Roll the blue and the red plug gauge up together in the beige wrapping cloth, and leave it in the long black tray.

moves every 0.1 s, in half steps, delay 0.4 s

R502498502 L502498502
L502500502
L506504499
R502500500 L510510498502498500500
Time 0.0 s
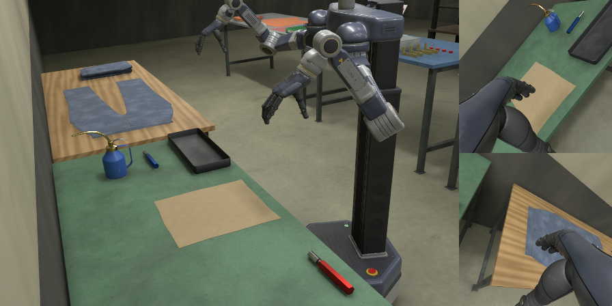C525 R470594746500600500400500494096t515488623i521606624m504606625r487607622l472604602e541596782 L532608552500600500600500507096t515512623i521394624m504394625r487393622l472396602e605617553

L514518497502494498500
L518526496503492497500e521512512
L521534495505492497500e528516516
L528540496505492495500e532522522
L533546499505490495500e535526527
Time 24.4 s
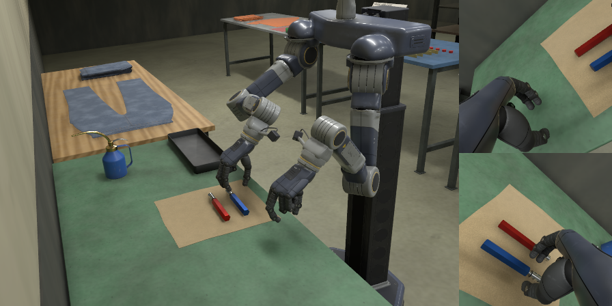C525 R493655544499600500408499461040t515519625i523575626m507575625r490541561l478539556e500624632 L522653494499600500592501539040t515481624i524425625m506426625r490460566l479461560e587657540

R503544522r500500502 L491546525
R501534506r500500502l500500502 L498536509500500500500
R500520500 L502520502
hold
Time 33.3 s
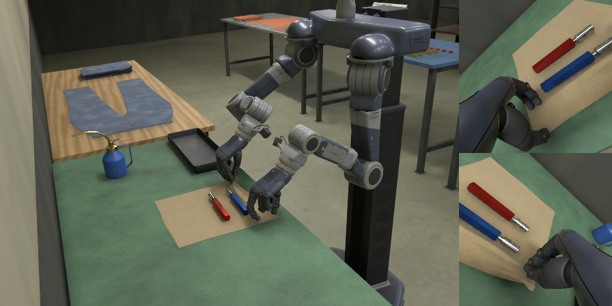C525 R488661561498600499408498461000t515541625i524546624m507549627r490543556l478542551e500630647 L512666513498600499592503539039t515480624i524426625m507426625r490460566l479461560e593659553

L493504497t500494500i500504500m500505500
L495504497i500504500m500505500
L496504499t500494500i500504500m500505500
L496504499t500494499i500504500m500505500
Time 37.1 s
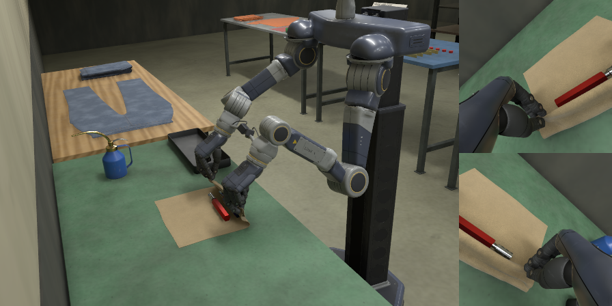C525 R469656553500600500408501461000t515541625i524546624m507549627r490543556l478542551e496621640 L490656503500600500592500539000t514462626i524452625m506449627r490457556l478458551e573651530

hold
hold
hold
hold
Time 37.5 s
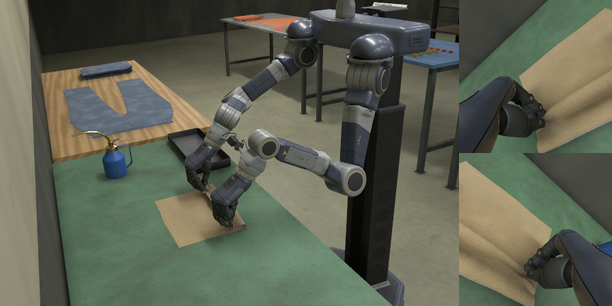C525 R464664550500600500408500461000t515541625i524546624m507549627r490543556l478542551e497623639 L485664501500600500592500539000t514462626i524452625m506449627r490457556l478458551e573651531

hold
Rt501515494i497495498m499492495 L500498502t502482494i498506498m499510495
R500496502t501504497i500504501m500502497r500498502l500499501 L500496502t501492496i499496500m500500497r500502502l500501501
R500494502t500487500i501517502m500515500r500499504l500499503 L500494502t501509499i500482502m500485499r500501504l501502505
R498494502t500478500i501525501m500523499r500498509l501498507 L500494502t500518499i501477501m500479499r500502509
R491490498l501498507 L491490498t500521500i500483500m500483499
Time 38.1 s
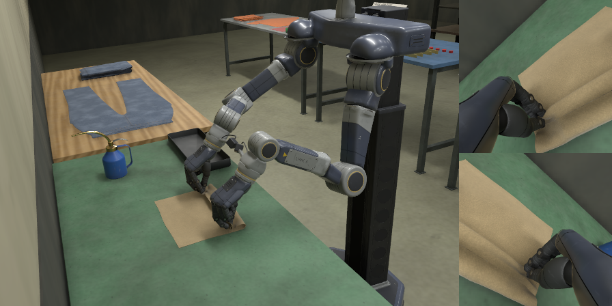C525 R464664550500600500408500461000t515542625i524547625m507549627r490543556l478542551e497623639 L485664501500600500592500539000t515463626i524452625m506449627r490457556l478458551e573651531

R482486494t500488500i499513499m500512499 L480484494t500512500i499489499m500489500l500500502
R468482487i499506500r500500502 L466482487r500500502l500500502
R454480480i499503500 L452480480
R441480474 L439482475l500500502
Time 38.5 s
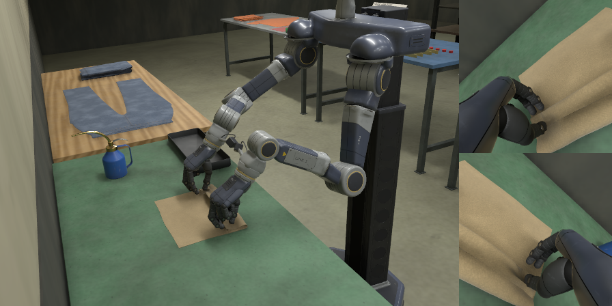C525 R462662550500600500408500461034t515522625i525570626m507571625r490541565l479539558e497622639 L483662500500600500592500539034t515479624i524430626m507430625r490459565l479460556e572651530

R432486472e495458458 L432486472
R432494472 L430492473
R439502475 L437502475l501501501
R457518483 L457518483
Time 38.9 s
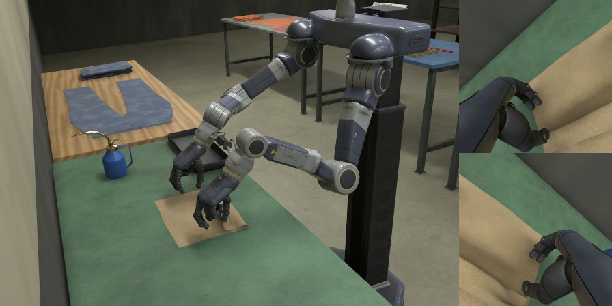C525 R450659545500600500408500461040t515519625i524574626m507574625r490541566l479539559e496616633 L471659495500600500592500539040t515481625i523426626m507426626r490459566l478460558e563645524

R476532493 L477532491
R492532500 L491532498
R500524502 L498524502
R503512503 L503514503
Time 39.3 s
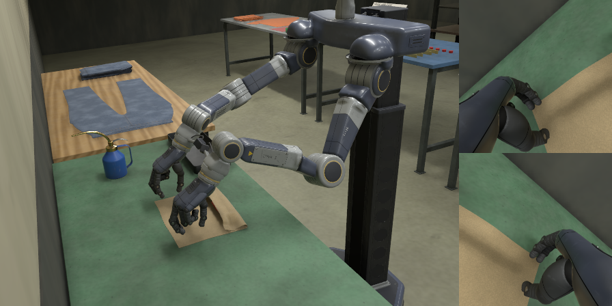C525 R439660540501600500408501461040t515519625i524575626m507574625r490541566l479539559e497609623 L460660490500600501592500539040t515481625i523426626m507426626r490459566l479461559e554637521

R503504503
R501502504
hold
Rt500505500i500495500m500496501 Lt500495500i500505500m500504500
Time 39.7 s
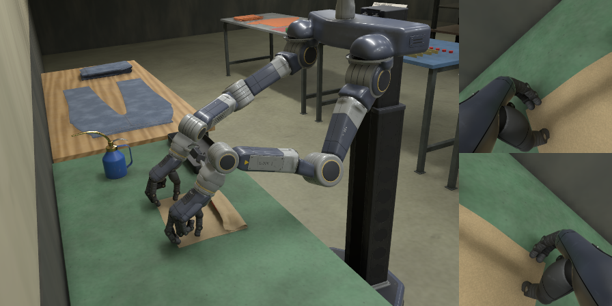C525 R438666539500600500408500461040t515519625i524575626m507574625r490541566l479539559e498610621 L458666490499600500592501539040t515481625i523426626m507426625r490459566l479461559e554638521

R503502505t500506500i500494500m500495500 L505502503i500506500m500505500
R507502505t500506500i500494500m500495500 L507502505t500495500i500506500m500505500
R508502506t500505500i500494500m500494500 L509502504t500495500i500506500m500505500
R508502506t500505500i500494500 L509502504t500495500i500506500m500505500
R508502506t500505500i500493500m500495500 L509502504t500495500i500506500m500505500
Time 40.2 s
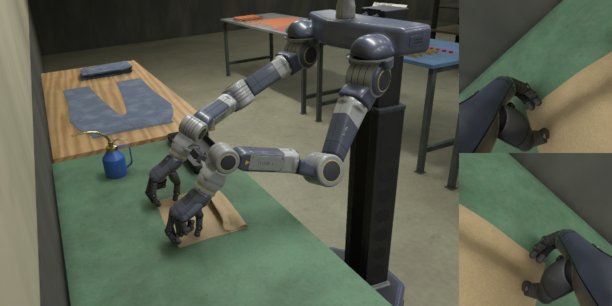C525 R438666540500600500408500461032t515523625i524570626m507571625r490541566l479539559e498611621 L459666490499600500592501539033t515478625i523430626m507430625r490459566l479461559e554638521

R508502506t500505500i500493500m499494500 L509502504t500495500i500506500m500505500
R508502506t500505500i500493500 L509504504t500495500i500506500m500505500
R510502506t500506500i500493500m500494500 L509504504t500495500i500506500m500505500
R510502506t500506500i500493500m500495500 L509504504t500494500i500507500m500505500
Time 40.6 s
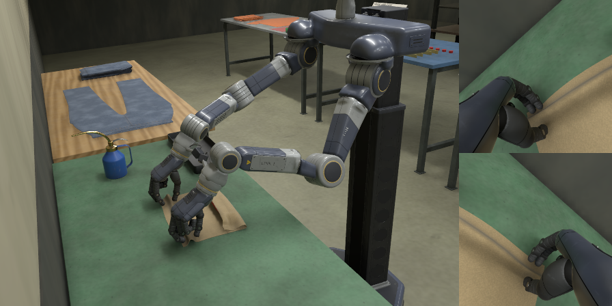C525 R439666540500600500408500461020t515529625i524563626m507564625r490541566l479539559e498611622 L460666490499600500592501539021t515472625i524437626m507436625r490459566l479461559e555639522

R508504506t500506500i500493500m500495500 L509504504t500494500i500507500m500505500
R508504506t500506500i500492499m500494500 L509504504t500494500i500507500m500505500
R508504506t500506500i499493498m500494500 L509504504t500494500i500507499m500505500
R508502506t500507499m500494499 L509504504t500494499i500506498m500506499
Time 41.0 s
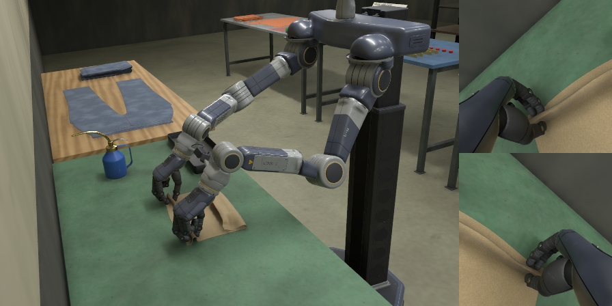C525 R441666541500600500408499461006t515535625i524555626m506557626r490541566l479539559e498612624 L461665491499600500592501539008t515467625i524445626m507442625r490459566l479461559e556640522

R508502506t500508499m500494499 L509504504t500493500m500506500
Rt500505498m500498499 Lt500495500m500506500
R505502505t501511496i498493498m499495497r500500499l500501499 L507502503t500495498i498503499m499503499
R506490507t501517494i497490497m499492496r500500497l501500497 L507490505t501488496i497507498m499506497r500500498l500500499
